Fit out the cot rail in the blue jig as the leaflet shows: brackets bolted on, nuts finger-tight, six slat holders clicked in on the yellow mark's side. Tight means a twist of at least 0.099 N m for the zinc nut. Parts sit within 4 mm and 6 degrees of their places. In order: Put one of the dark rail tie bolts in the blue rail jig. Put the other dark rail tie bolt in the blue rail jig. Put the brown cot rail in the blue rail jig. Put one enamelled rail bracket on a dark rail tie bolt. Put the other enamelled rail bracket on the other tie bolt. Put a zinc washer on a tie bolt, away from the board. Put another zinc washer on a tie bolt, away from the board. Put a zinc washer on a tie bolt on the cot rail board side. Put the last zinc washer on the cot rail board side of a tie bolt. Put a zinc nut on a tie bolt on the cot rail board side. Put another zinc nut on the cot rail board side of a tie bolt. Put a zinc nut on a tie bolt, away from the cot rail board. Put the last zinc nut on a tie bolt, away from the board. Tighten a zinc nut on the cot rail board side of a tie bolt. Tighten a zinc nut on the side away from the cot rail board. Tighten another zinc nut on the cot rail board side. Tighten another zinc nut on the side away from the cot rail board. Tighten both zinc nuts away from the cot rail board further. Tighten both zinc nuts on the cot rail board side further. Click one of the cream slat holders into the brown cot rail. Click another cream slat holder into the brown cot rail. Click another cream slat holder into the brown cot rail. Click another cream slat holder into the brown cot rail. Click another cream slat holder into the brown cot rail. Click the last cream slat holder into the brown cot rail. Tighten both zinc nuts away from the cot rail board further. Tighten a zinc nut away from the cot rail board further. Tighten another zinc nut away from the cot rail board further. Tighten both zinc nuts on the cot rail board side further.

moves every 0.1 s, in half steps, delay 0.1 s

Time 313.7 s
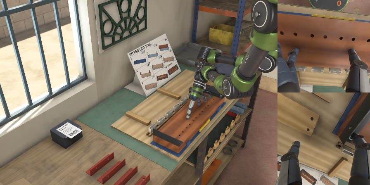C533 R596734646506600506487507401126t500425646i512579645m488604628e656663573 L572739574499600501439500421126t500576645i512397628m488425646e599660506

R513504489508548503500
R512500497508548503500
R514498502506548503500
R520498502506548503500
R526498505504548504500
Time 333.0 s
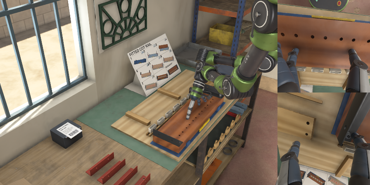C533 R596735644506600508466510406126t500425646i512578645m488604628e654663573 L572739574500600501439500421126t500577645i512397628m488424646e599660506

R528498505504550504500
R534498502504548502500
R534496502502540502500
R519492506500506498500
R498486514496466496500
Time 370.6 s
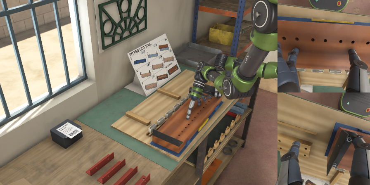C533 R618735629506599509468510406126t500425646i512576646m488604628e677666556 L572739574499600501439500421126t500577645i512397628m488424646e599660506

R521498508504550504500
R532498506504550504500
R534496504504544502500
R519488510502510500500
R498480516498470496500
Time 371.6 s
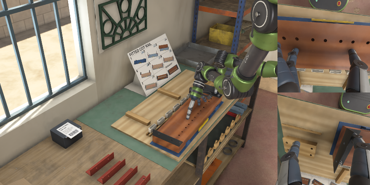C533 R620733632506599508471510405126t500425646i512575647m488604628e676666556 L572739574500600500439500421126t500577645i512397628m488424646e599660506

R478512485500476500500
R491508487502506502500
R504502486502528504500
R511498489504542504500
R511496491504548504500
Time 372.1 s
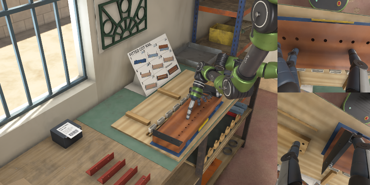C533 R616736630506599509487510401126t500425646i512574647m488604628e678666555 L572739574499600501439500421126t500577645i512397628m488424646e599660506

R510496497504550504500
R510496503504552504500
R515498506504552504500
R521498508504550504500
R532498506504550504500
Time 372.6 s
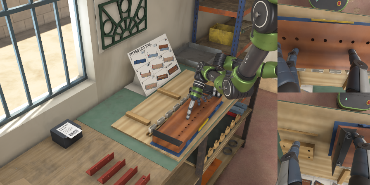C533 R619735629506599509455510411126t500425646i512579645m488604628e675666557 L572739574499600501439500421126t500577645i512397628m488424646e599660506

R536496504504546504500
R527484509502524500500
R512472515500500498500
R501470512500494498500
R493472505502502500500
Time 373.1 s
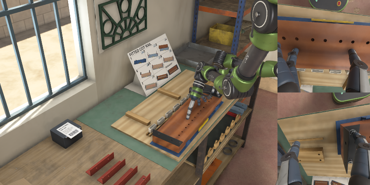C533 R624733631506600508435510424126t500425646i512578645m488604628e675666558 L572739574500600500439500421126t500576645i512397628m488424646e599660506

R490476499502512500500
R490478497502514500500
R494486497502512500500
R498492498
hold
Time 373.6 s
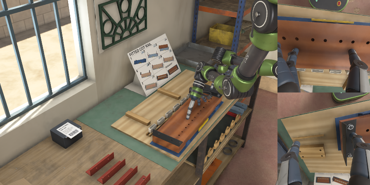C533 R623728631506599509432511428126t500425646i512574647m488604628e673666559 L572739574500600500439500421126t500577645i512397628m488424646e599660506

hold
hold
R496502498498490500500
R494504499498480498500
R490506499498468498500
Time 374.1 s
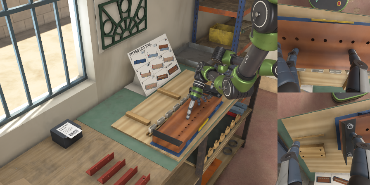C533 R622728631506599509433510427126t500425646i512574647m488604628e673666559 L572739574500600500439500421126t500577645i512397628m488424646e599660506

R486508498496458496500
R482512500496444496500
R478514500496436496500
R478514500496434496500
R480514500496438496500
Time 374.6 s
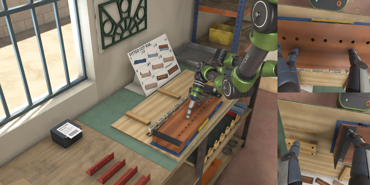C533 R619731632506599508464510407126t500425646i512574647m488604628e675666557 L572739574500600500439500421126t500577645i512397628m488424646e599660506

R484518500496450496500
R486524498498464498500
R487522494500478500500
R487514492500492500500
R493506487502512502500
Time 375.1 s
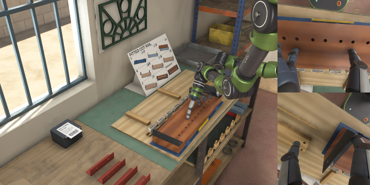C533 R616735631506599508494509401126t500425646i512574647m488604628e677666556 L572739574500600500439500421126t500577645i512397628m488424646e599660506

R502502486502530504500
R506500487503544506500
R505498491505550507500
R504496496506554505500
R504496504506554505500
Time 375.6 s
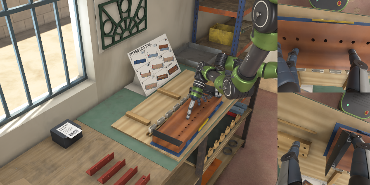C533 R618736629506600507473509404126t500425646i512576646m488604628e677666556 L573739574499600501439500421126t500577645i512397628m488424646e599660506

R513496508504552502500
R523498509504552502500
R534498506504550502500
R536496502504542502500
R519490506502508500500
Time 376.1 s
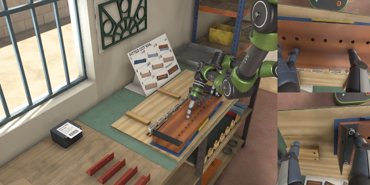C533 R621735630506600508440510421126t500425646i512580644m488604628e673666559 L572739574500600500439500421126t500576645i512397628m488424646e599660506

R498484514498468498500
R482486516497436494500
R473494511497422494500
R468504500497420494500
R467512492497424494500
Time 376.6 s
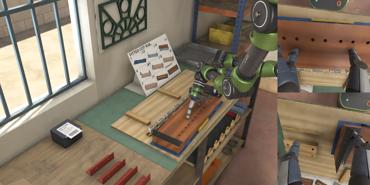C533 R620733633506600508465509407126t500425646i512575646m488604628e675666557 L572739574499600500439500421126t500577645i512397628m488424646e599660506

R473514487498448496500
R479512486
R494510485502506500500
R502502486504528502500
R507498489504542504500
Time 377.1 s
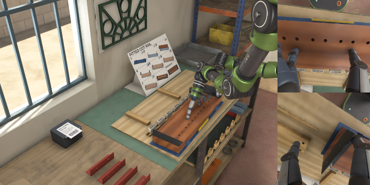C533 R616736630507599508490508401126t500425646i512573647m488604628e677666556 L572739574499600501439500421126t500577645i512397628m488424646e599660506

R507496491505550507500
R504496496505552507500
R504496504505552507500
R513496508504552504500
R523498509504552504500
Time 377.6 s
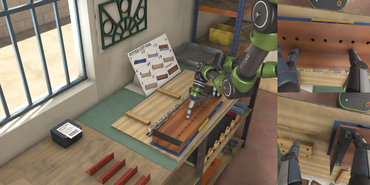C533 R618735629506600508459510409126t500425646i512578645m488604628e675666557 L572739574500600501439500421126t500577645i512397628m488424646e599660506

R534498506504552502500
R536496502504542502500
R519490506502508500500
R498484514498468496500
R480486516497436494500
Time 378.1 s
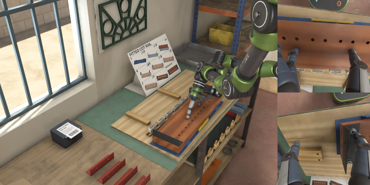C533 R623734631505600508438510423126t500425646i512581644m488604628e674666558 L572739574500600500439500421126t500576645i512397628m488424646e599660506

R470494513497422492500
R468504502497420494500
R469512492497426494500
R473514487498448496500
R479514486500474498500
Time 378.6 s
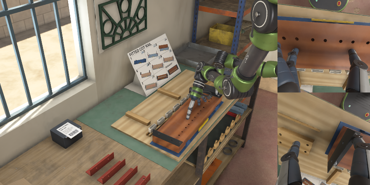C533 R617734632506600508486508401126t500425646i512576646m488604628e676666557 L572739574500600501439500421126t500577645i512397628m488424646e599660506

R492508485502506502500
R504502486504528504500
R508498487504542504500
R505496491506550505500
R504498496505552507500
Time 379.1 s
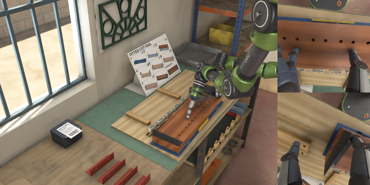C533 R618735630507599507479509403126t500425646i512570648m488604628e677666556 L573739574499600501439500421126t500577645i512397628m488425646e599660506

R504498502505554507500
R505498507507554507500
R507498511507556507500
R511498511507558507500
R513496512507552507500
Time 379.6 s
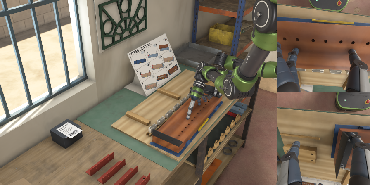C533 R623735629507600507450509414126t500425646i512571648m488604628e676666557 L573739574499600501439500421126t500577645i512397628m488425647e599660506

R498488518506520503500
R479482526504480500500
R463480528500450498500
R457484523498434498500
R459496509496430498500
